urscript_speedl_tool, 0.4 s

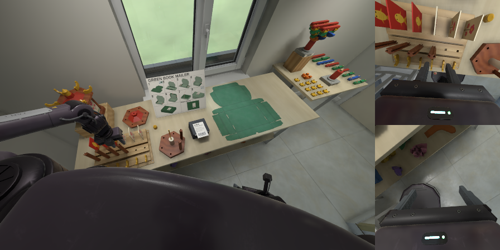R 294 681 49, 7 94 33, 97 0 -22, 110. L -377 640 269, 1 100 0, 94 -1 34, 42. Base. Camera 821, 0 85 52, 100 0 0

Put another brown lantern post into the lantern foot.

speedl(in_tool([0.000, 0.000, 0.000, 0.00, 0.00, 0.00]), a=5) # right
rq_move(0) # right
speedl(in_tool([0.027, -0.043, 0.057, 0.00, 0.01, 0.10]), a=5) # left
rq_move(158) # left
set_base([0.000, 0.000, 0.000])
